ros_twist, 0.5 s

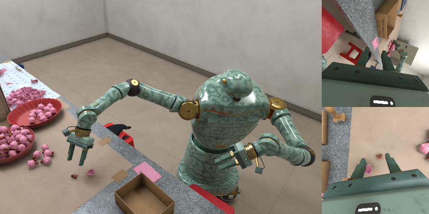R 461 -779 99, 47 -27 -84, -50 -87 0, 56. L 557 -157 159, 0 -85 -53, 0 -53 85, 36. Camera 1239 -470 945, -81 7 -58, 6 100 3

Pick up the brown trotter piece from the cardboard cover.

right_twist: {linear: {x: 0.024, y: -0.030, z: -0.068}, angular: {x: -0.01, y: 0.00, z: -0.02}}
right_gripper: {position: 0.056}
left_twist: {linear: {x: 0.000, y: 0.000, z: 0.000}, angular: {x: 0.00, y: 0.00, z: 0.00}}
left_gripper: {position: 0.036}
